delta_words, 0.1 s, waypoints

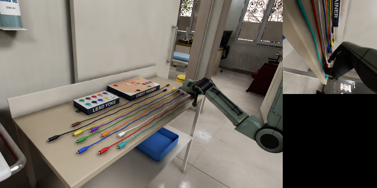R 371 405 1012, 54 57 61, -69 -11 72, 11, tips 20 35 148, 21 77 150, 8 53 89, -14 48 79. Base. Camera 424, 4 40 92, 100 -9 0

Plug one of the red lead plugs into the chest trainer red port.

R right 4 down 5 away 3 ccw 1 open 1t500500500i500500500m500499499r500500501 B500500500
